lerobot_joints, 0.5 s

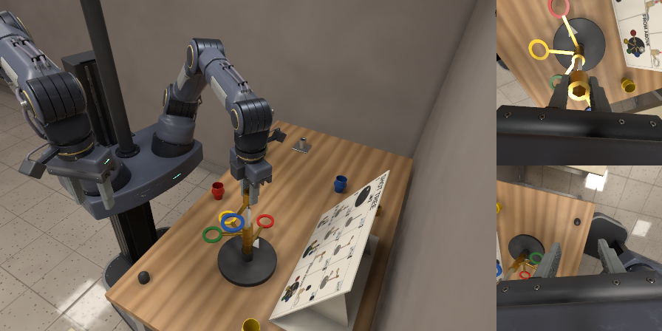R joints -45 12 -52 83 -10 87 54, 422 -300 359, 0 0 -100, -87 -50 0, 54. L joints -32 54 -12 49 -9 86 100, 575 -2 264, 0 0 -100, 96 -27 0, 27. Torso joints 580. Base. Camera 956 -454 816, -51 60 -61, 75 66 2
{"right_j1.pos": -45.4, "right_j2.pos": 12.0, "right_j3.pos": -52.4, "right_j4.pos": 83.4, "right_j5.pos": -10.5, "right_j6.pos": 87.0, "right_j7.pos": 54.5, "right_grip.pos": 49, "left_j1.pos": -32.3, "left_j2.pos": 54.0, "left_j3.pos": -12.2, "left_j4.pos": 48.8, "left_j5.pos": -8.6, "left_j6.pos": 86.2, "left_j7.pos": 100.1, "left_grip.pos": 25, "t1.pos": 580.5, "forward.pos": 0.0, "left.pos": 0.0, "turn_left.pos": 0.0}

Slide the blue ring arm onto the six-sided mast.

{"right_j1.pos": -45.4, "right_j2.pos": 12.0, "right_j3.pos": -52.4, "right_j4.pos": 83.3, "right_j5.pos": -10.4, "right_j6.pos": 87.1, "right_j7.pos": 54.4, "right_grip.pos": 49, "left_j1.pos": -31.8, "left_j2.pos": 52.5, "left_j3.pos": -10.4, "left_j4.pos": 53.5, "left_j5.pos": -10.6, "left_j6.pos": 82.2, "left_j7.pos": 101.5, "left_grip.pos": 18, "t1.pos": 580.2, "forward.pos": 0.1, "left.pos": 0.2, "turn_left.pos": 0.0}
